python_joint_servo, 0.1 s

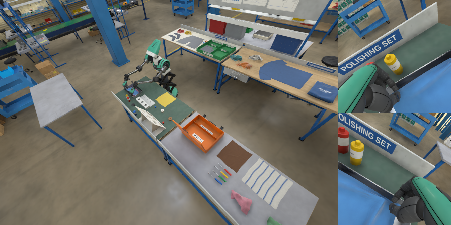R joints 70 9 -32 54 29 -66 22, 740 -103 60, 1 18 -98, 100 3 2, 0, tips 16 46 122, 16 62 124, 6 45 62, -10 43 56, -22 42 51. L joints 72 9 -36 51 32 -65 23, 743 96 60, 0 -17 -99, -100 4 -1, 0, tips 16 -44 122, 16 -58 124, 7 -45 62, -10 -43 56, -22 -42 51. Torso joints 198. Base. Camera 1298 1946 1656, -35 -53 -78, -74 66 -12
right.servo_j([1.217, 0.161, -0.558, 0.949, 0.515, -1.156, 0.380])
right.gripper.move(0.000)
right.move_thumb(0.016, 0.046, 0.122)
right.move_index(0.016, 0.062, 0.124)
right.move_middle(0.006, 0.045, 0.062)
right.move_ring(-0.010, 0.043, 0.056)
right.move_little(-0.022, 0.042, 0.051)
left.servo_j([1.260, 0.160, -0.627, 0.898, 0.559, -1.134, 0.399])
left.gripper.move(0.000)
left.move_thumb(0.016, -0.044, 0.122)
left.move_index(0.016, -0.058, 0.124)
left.move_middle(0.007, -0.045, 0.062)
left.move_ring(-0.010, -0.043, 0.056)
left.move_little(-0.022, -0.042, 0.051)
torso.move(0.198)
base.move(0.000, 0.000, 0.000)

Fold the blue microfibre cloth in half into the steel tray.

right.servo_j([1.220, 0.158, -0.558, 0.940, 0.512, -1.148, 0.377])
right.move_thumb(0.016, 0.048, 0.121)
right.move_index(0.016, 0.059, 0.124)
right.move_middle(0.006, 0.045, 0.063)
right.move_little(-0.021, 0.041, 0.051)
left.servo_j([1.265, 0.154, -0.627, 0.885, 0.557, -1.129, 0.397])
left.move_thumb(0.017, -0.056, 0.117)
left.move_index(0.019, -0.044, 0.118)
left.move_middle(0.007, -0.045, 0.063)
left.move_ring(-0.010, -0.042, 0.056)
left.move_little(-0.021, -0.041, 0.051)
